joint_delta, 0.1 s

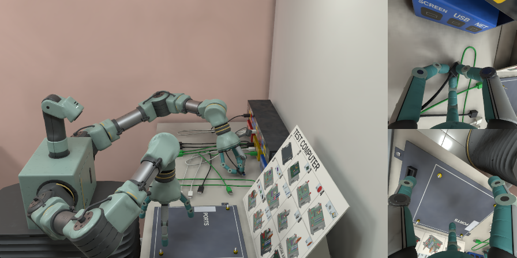R joints 123 53 -89 111 -113 138 100, 388 -272 83, 0 0 -100, 0 100 0, 142, tips 0 -82 147, 71 41 147, -71 41 147. L joints 111 32 -100 79 -95 77 -24, 646 121 27, 36 -36 -86, 56 -66 50, 16, tips 0 16 143, 14 -7 144, -14 -7 143. Torso joints 83. Base. Camera 446 -1233 805, 2 91 -41, 100 -2 0

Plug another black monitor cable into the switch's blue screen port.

L509497501490505512490485t500493497i483505491m516504492 B500500500
